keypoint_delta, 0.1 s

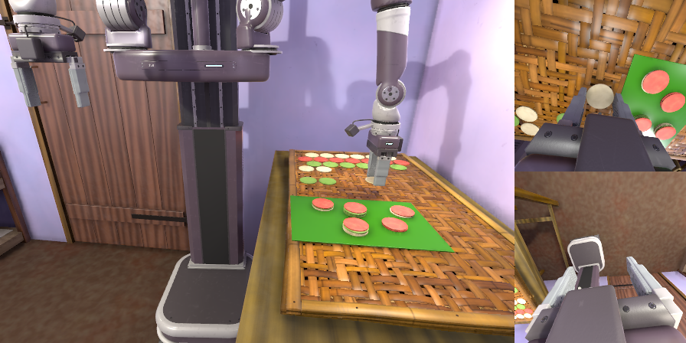R -412 75 584, 0 100 0, -100 0 2, 94. L 329 288 700, 0 100 -1, -9 -1 -100, 50. Base. Camera 377, 0 37 93, 100 -1 0

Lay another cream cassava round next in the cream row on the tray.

R500500500500500500500500500 L489501552499501507498500498 B500500500
